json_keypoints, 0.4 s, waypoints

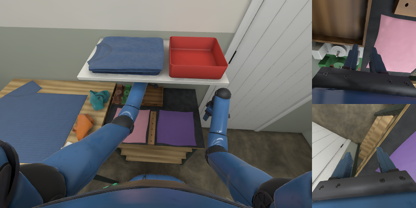R 549 -330 57, 0 -1 -100, -64 77 0, 60. L 651 139 94, 1 17 -99, -100 6 0, 30. Head 3 54. Camera 103 3 794, 58 3 -81, 5 -100 0
{"right": {"points": [548.6, -329.4, 176.8, 574.4, -360.8, 57.0, 523.0, -299.4, 56.6]}, "left": {"points": [649.5, 118.3, 211.8, 625.6, 140.3, 93.6, 675.5, 137.2, 93.5]}, "head": [0.051, 0.950]}

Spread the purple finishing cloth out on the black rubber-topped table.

{"right": {"points": [567.2, -291.0, 174.4, 597.4, -308.1, 54.3, 536.4, -273.6, 54.5]}, "left": {"points": [627.6, 71.6, 205.3, 601.4, 83.7, 85.7, 655.4, 81.6, 85.9]}, "head": [0.053, 0.949]}
